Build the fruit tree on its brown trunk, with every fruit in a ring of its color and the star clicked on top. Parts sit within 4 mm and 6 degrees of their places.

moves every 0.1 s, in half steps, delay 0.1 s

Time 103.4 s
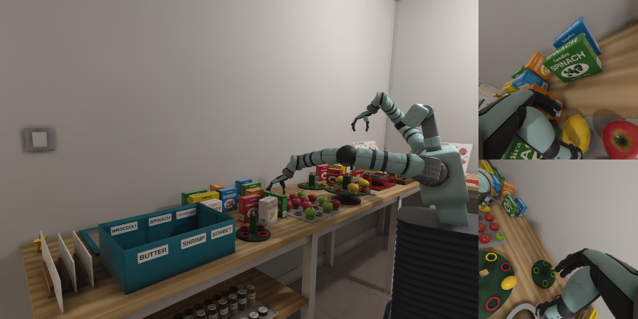C508 R678513667500600500417500556055t513505604i518573605m503573605e754504688 L549598612500600500600500494062t513498604i518423605m503423605e618536552

L503538497t500495500i500504500m500505500
L503526497
L503510497t500495500i500504500m500505500
L503500497t500495500i500505500m500505500
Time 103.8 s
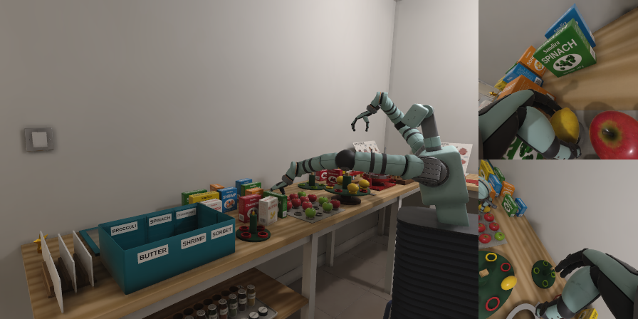C508 R678513667500600500417500556055t513505604i518573605m503573605e754504688 L549606612500600500600500494055t513494604i518427605m503427605e617541553

Lt500495500m500505500
Lt499500500i500501500m500505500
Lt500499500m500501500
Lt500494500i500503500
Lt501489500i499506500m500502500
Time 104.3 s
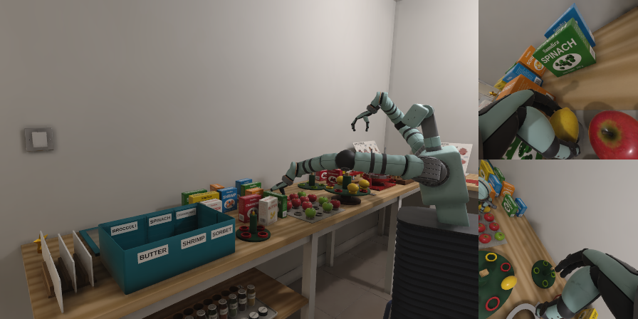C508 R678513667500600500417500556055t513505604i518573605m503573605e754504688 L549606612500600500600500494050t513493604i518429605m503431605e617541553

Lt501487499i499508499m500503499
Lm500504499
Lt501488499i500509499m500505499
hold
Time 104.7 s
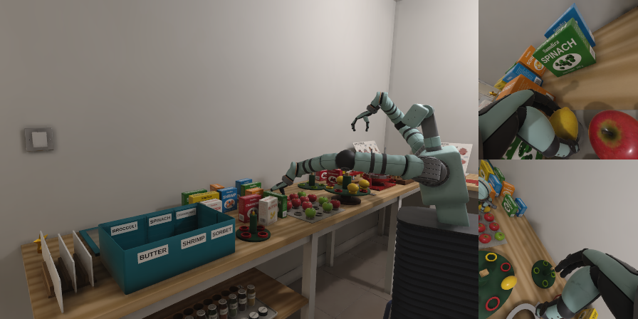C508 R678513667500600500417500556055t513505604i518573605m503573605e754504688 L549606612500600500600500494046t513490605i517430605m503432605e617541553

L504496499t500489499
hold
hold
L506478498
L510458499
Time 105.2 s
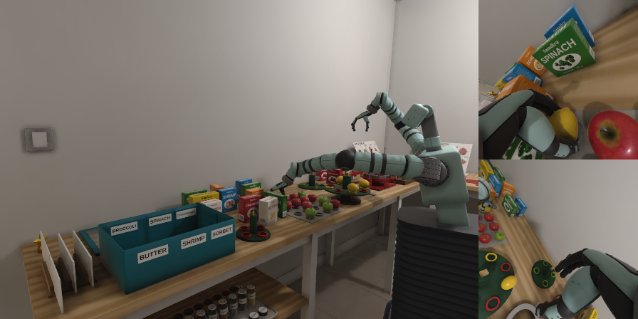C508 R678513667500600500417500556055t513505604i518573605m503573605e754504688 L549606612500600500600500494046t512490605i518431605m503432605e617541553

L526442507e504462499
L548434517
L575434531500498500500
L597444541499496498500
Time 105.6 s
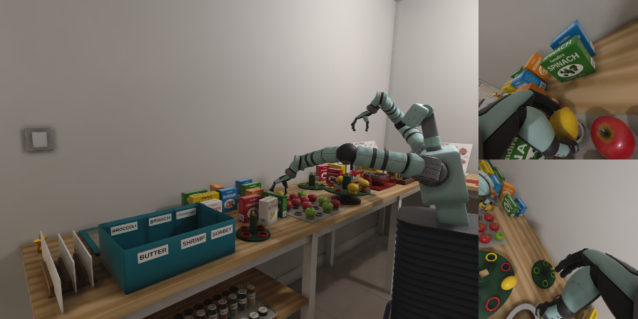C508 R678513667500600500417500556055t513505604i518573605m503573605e754503688 L554596615500600501600500494046t512490605i518431605m503432605e618532551

L609456547499494498500
L614466548500494500500e527454532
L616472549500496500500e530456542
L616476549499496498500e535466549
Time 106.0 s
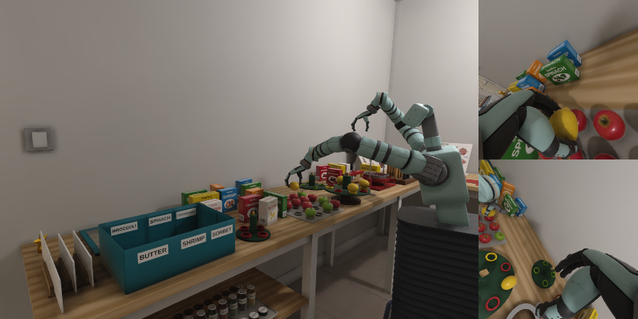C508 R678513667500600500417500556055t513505604i518573605m503573605e754503688 L577586625499600501600501497046t512490605i518431605m503432605e622520554

L616482549499494498500e539474556
L618486550e544478562
L616490549500496497500
L612494547502496499500
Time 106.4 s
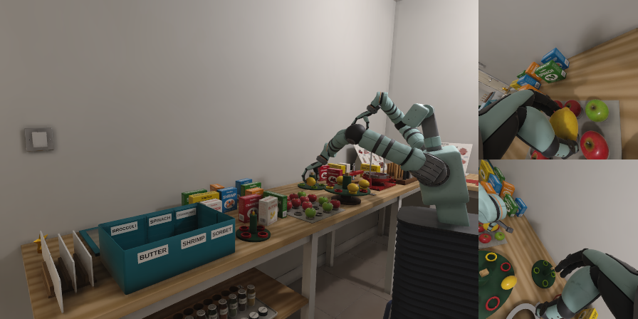C508 R678513667500600500417500556055t513505604i518573605m503573605e754503688 L602583636499600500600501501046t512490605i518431605m503432605e631512565

L600500542500496500500
L586504535
L569510526
L551514520502498499500
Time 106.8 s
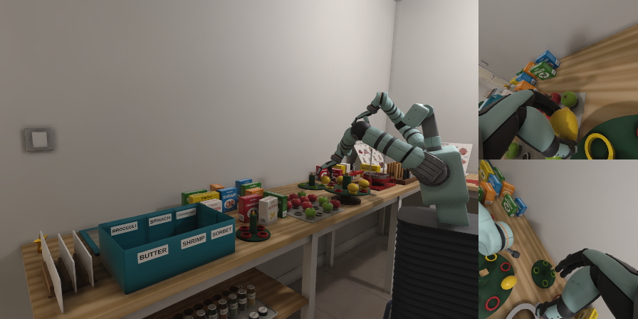C508 R678513667500600500417500556055t513505604i518573605m503573605e754503688 L624583645499600500600501503046t512490605i518431605m503432605e642510577

L526516509
L508516501
L503510497
hold
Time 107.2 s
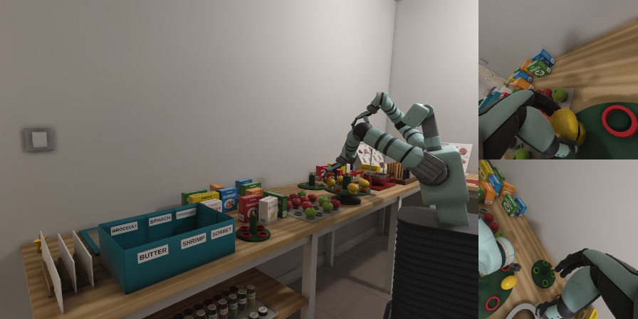C508 R678513667500600500417500556055t513505604i518573605m503573605e754503688 L631587649500600500600500504046t512490605i518431605m503432605e646512581

Lt502488499
hold
hold
hold
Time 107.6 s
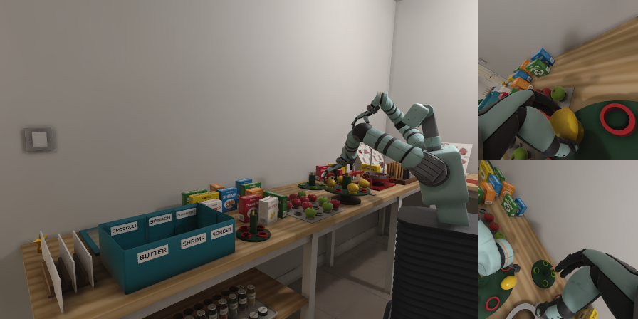C508 R678513667500600500417500556055t513505604i518573605m503573605e754503688 L631588649500600500600500504046t513490605i518431605m503432605e646512582

L497496497
hold
L499496496
hold
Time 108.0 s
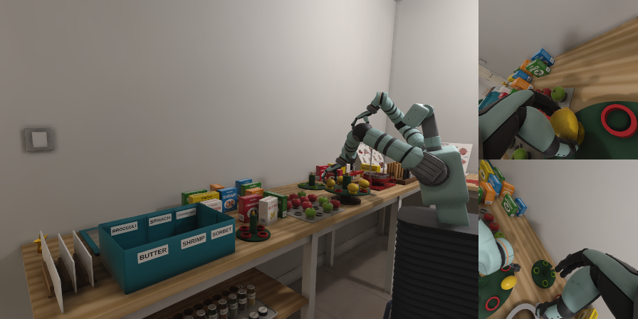C508 R678513667500600500417500556055t513505604i518573605m503573605e754503688 L631588649500600500600500504046t513490605i518431605m503432605e645512581

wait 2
L500502497500502500500t500494500i500504500m500502500
L499504496500504500500t500499500i500501500m500501500
L499502496500504500500t500501500i500499500m500499500
Lt500501500i500498500m500498500
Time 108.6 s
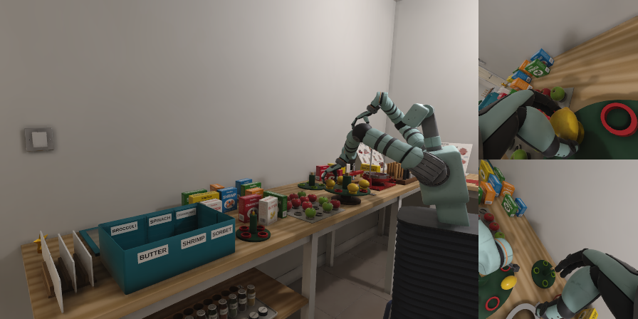C508 R678513667500600500417500556055t513505604i518573605m503573605e754503688 L630589648500600500600500503047t513491605i518430605m503432605e645512581

Lt500502500i500498500m500497500
Lt500503500i500497500m500497500
Lt500505500i500496500m500495500
Lt500504500
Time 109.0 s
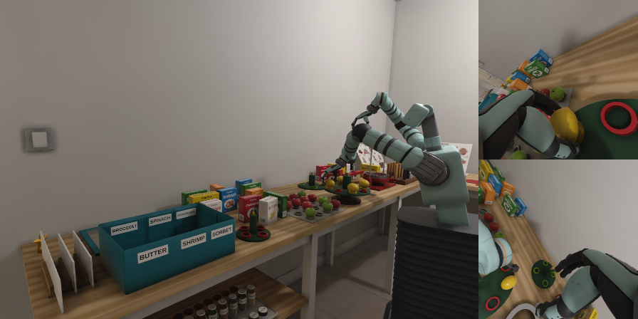C508 R678513667500600500417500556055t513505604i518573605m503573605e754503688 L630589648500600500600500502052t513493605i518428605m503429605e645513581

L500496497t500502500i500499500
L500482497t500503500i500498500m500496500
L499468496
L489458491
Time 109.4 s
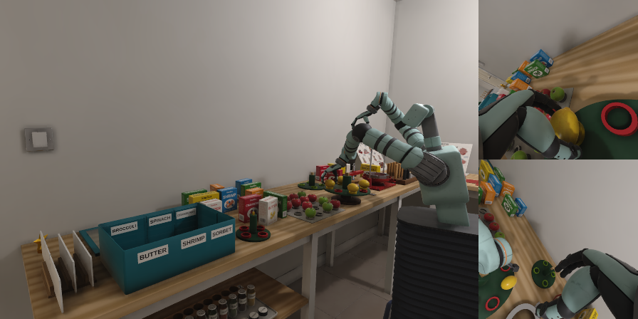C508 R678513667500600500417500556055t513505604i518573605m503573605e754503688 L630588648500600500600500502059t513497605i518425605m503425605e645512581

L477454485500502500500
L457464473500504500500
L435478463500506500500
L422500456500506500500
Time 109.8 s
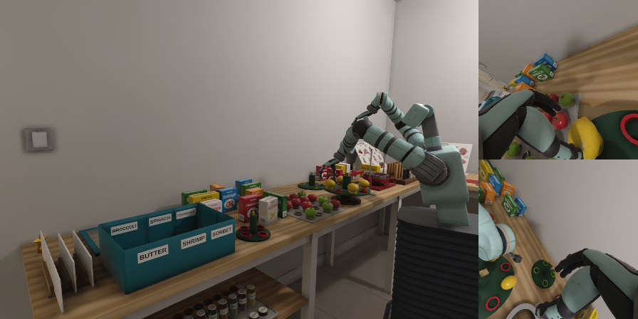C508 R678513667500600500417500556055t513505604i518573605m503573605e754503688 L625579645500600500600500501063t513499605i518423605m503423605e642508575

L416518456500506500500
L428534461500506500500
L445544468500506500500
L464544478
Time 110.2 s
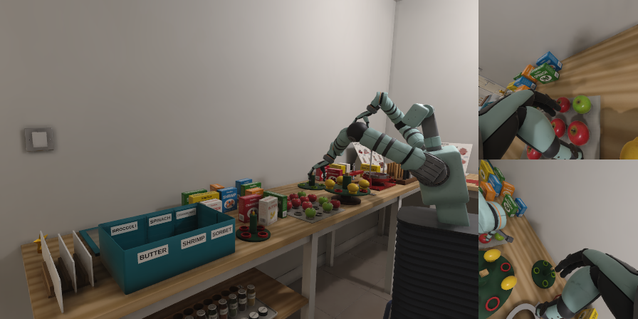C508 R678513667500600500417500556055t513505604i518573605m503573605e754503688 L608583637501600500600499496063t513499605i518423605m503423605e632512565

L480540485501502502500
L491532492
L496522495
L500510497
